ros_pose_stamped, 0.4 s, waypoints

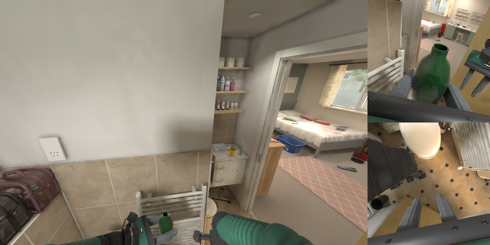R 353 -172 1156, 0 0 -100, 99 -12 -1, 34. L 465 -5 1268, 38 -85 -38, -91 -41 0, 57. Base. Camera 127 -13 1852, 93 -13 -35, -14 -99 0
right_pose: {position: {x: 0.3531, y: -0.1715, z: 1.1556}, orientation: {x: -0.749, y: -0.662, z: 0.001, w: 0.003}}
right_gripper: {position: 0.0339}
left_pose: {position: {x: 0.4650, y: -0.0047, z: 1.2677}, orientation: {x: 0.695, y: -0.453, z: 0.469, w: 0.303}}
left_gripper: {position: 0.0569}
base: {forward: 0.0000, left: 0.0000, turn_left: 0.000}

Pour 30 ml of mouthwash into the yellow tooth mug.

right_pose: {position: {x: 0.3523, y: -0.1716, z: 1.1558}, orientation: {x: -0.749, y: -0.662, z: 0.002, w: 0.002}}
left_pose: {position: {x: 0.4640, y: -0.0045, z: 1.2684}, orientation: {x: 0.695, y: -0.452, z: 0.470, w: 0.303}}
left_gripper: {position: 0.0470}
base: {forward: -0.0001, left: -0.0035, turn_left: -0.231}
